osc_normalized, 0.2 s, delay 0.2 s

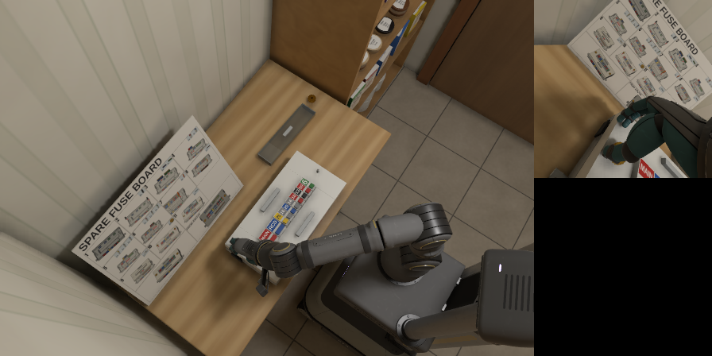R 423 289 80, 0 0 -100, 100 0 0, 41, tips 13 11 105, 20 64 105, 6 65 105. Base. Camera 252 487 1290, 19 -31 -93, -81 -58 3

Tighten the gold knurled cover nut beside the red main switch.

[-0.012, -0.105, -0.001, 0.000, 0.000, 0.000, 0.11, 0.000, 0.007, 0.000, 0.000, 0.000, 0.000, 0.000, 0.000, 0.000, 0.000, 0.000, 0.000]
